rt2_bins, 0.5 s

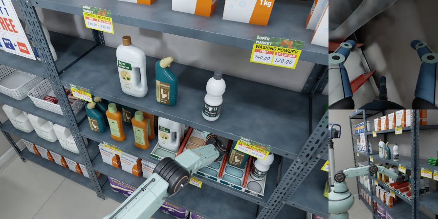R 852 -123 130, 88 44 -17, 46 -73 50, 134, tips 0 -75 147, 65 37 146, -65 37 147. Base. Camera -69 -286 1071, 66 30 -69, 41 -91 0

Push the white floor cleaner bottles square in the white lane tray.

0 130 135 128 128 128 128 13 128 128 128 128 128 128 128 128 128 128 128 128
